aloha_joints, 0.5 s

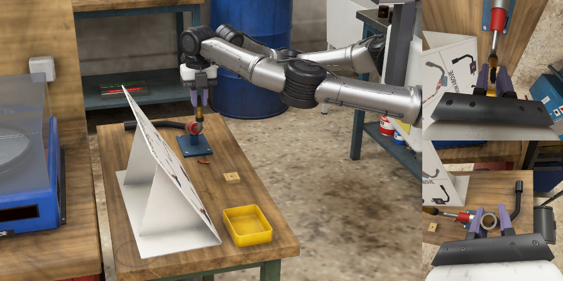R joints 61 43 -40 100 54 -68 -161, 665 -253 201, 76 31 -56, 38 -93 0, 24. L joints 99 -7 -85 39 -87 99 144, 646 -55 198, 0 0 -100, -99 -12 0, 18. Torso joints 218. Base. Camera 729 1470 829, -7 -89 -45, -100 8 -1
[1.729, -0.122, -1.488, 0.685, -1.521, 1.730, 2.511, 0.20, 1.072, 0.757, -0.701, 1.742, 0.945, -1.184, -2.814, 0.26, 0.218, 0.000, 0.000, 0.000]

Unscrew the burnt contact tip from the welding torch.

[1.725, -0.118, -1.484, 0.696, -1.523, 1.729, 1.898, 0.16, 1.073, 0.757, -0.700, 1.742, 0.946, -1.185, -2.814, 0.00, 0.218, 0.000, 0.000, 0.000]
